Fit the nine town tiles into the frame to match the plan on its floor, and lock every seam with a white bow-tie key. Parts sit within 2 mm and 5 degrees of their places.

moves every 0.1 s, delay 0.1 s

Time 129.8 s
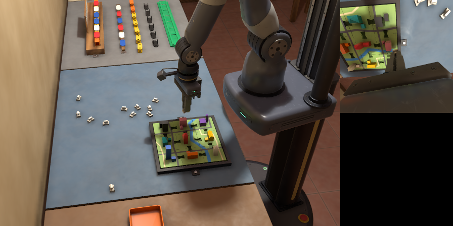C540 R513713505500600500466500594004e539574513

R509515492499510500500
R503520498
R501522500
R500517500500500500500
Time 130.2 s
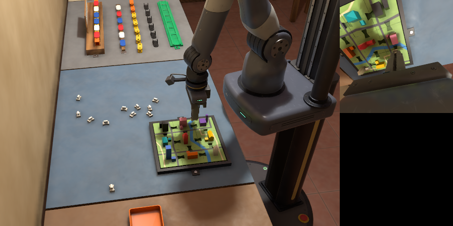C540 R518718500500600500483500599004e536577508

R500507500
R500501501
hold
hold
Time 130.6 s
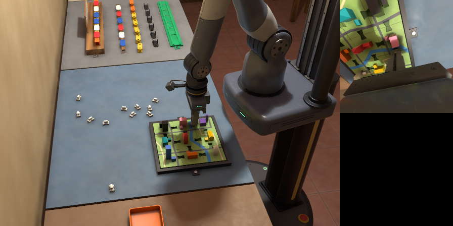C540 R518722500500600500483500599004e531580505

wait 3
R501500500
R501501500
R500503500
R500505500
R500506500
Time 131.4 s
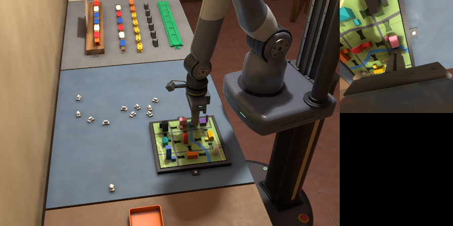C540 R518723500500600500483500599004e530581505

R500505501
R500503501
hold
hold
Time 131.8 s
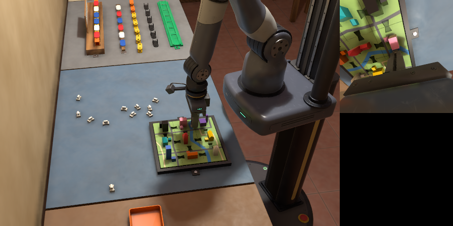C540 R518725500500600500483500599004e527583504

R500500500500500500510
hold
hold
hold
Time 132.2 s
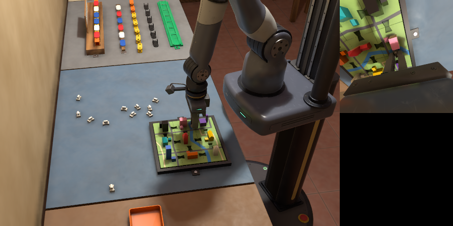C540 R518725500500600500483500599011e527583504

R501498501
R501489501
R500480502
R495476507500503500500
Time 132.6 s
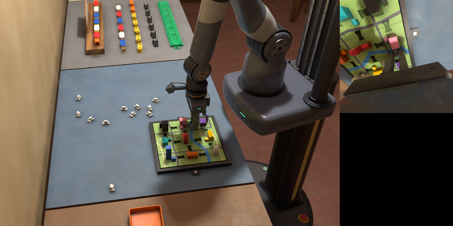C540 R518724500500600500483500599014e529581505

R488477514500507500500
R477484525500512500500
R468492535500517500503
R463500542500520500500
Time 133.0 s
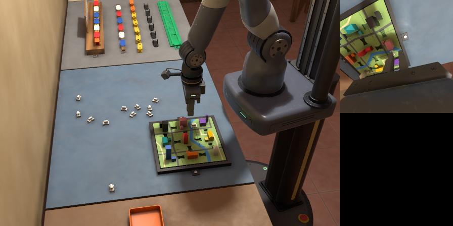C540 R512714506500600500494500600014e537575513

R461506545500521500500
R459511546500521500500
R461513544501520500500
R466515538501518500500
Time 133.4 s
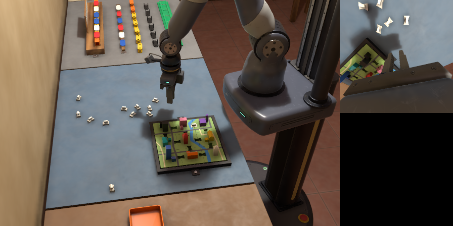C540 R495716525500600499525501597017e527580525

R474516529501514500500
R484516518501509500500
R494515507
R498513502500501501500
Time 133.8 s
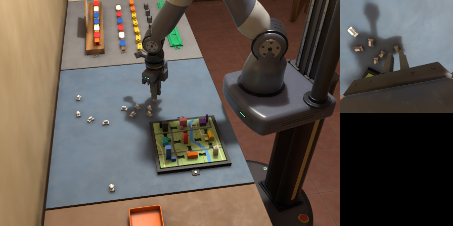C540 R483723537501600500545500589017e518587533

R500510500
R501505500
hold
hold
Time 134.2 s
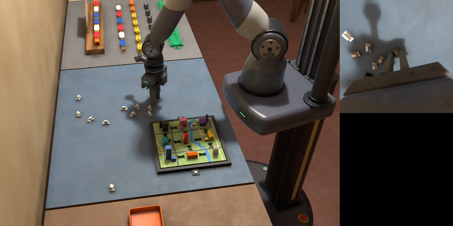C540 R483727538500600500546500589017e514590534

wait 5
R501500500500500500482
hold
hold
hold
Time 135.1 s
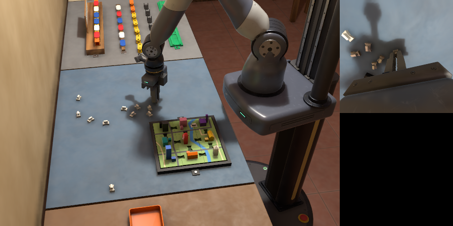C540 R483727538500600500546500589005e514590534

R501498499
R505493496500503500500
R510487490500506500500
R519484481500511500500
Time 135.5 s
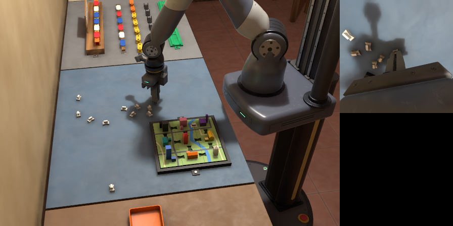C540 R484726537500600500547500588004e515589533

R527483472500516500500
R532484467500519500500
R535484465500521500500
R535485465499521500500
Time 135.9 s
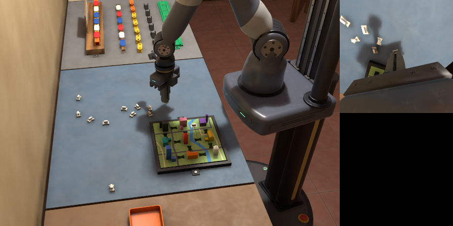C540 R494719526500600500565500576004e524582526

R535485465499521499500
R535487465499521499500
R535489465499521500500
R535492464500521500500
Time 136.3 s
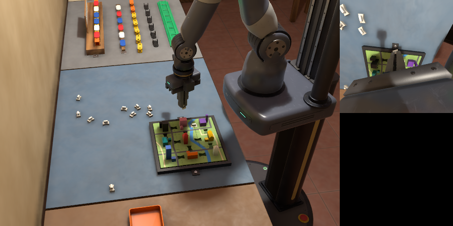C540 R510713511500600500586500551004e537575517

R533496465500520499500
R528501471499517499500
R522506477499514500500
R513514487499508500500
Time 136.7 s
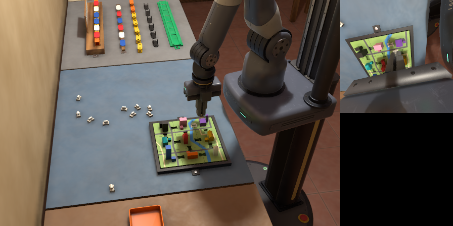C540 R523711497500600501596500527004e547572508

R504520495499503500500
R501523499
R500521500
R500513501500500500500
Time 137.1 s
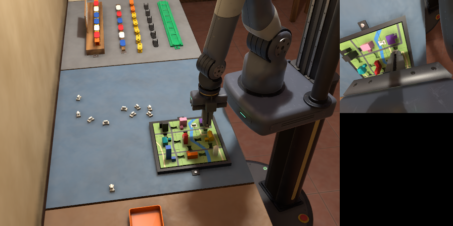C540 R528719492500600500599500517004e539577500

hold
hold
hold
hold
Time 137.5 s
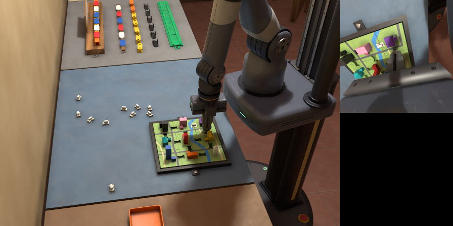C540 R528722492500600500599500516004e536580498

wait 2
R500500500
R500501500
R499503500
R500505500
R500505501
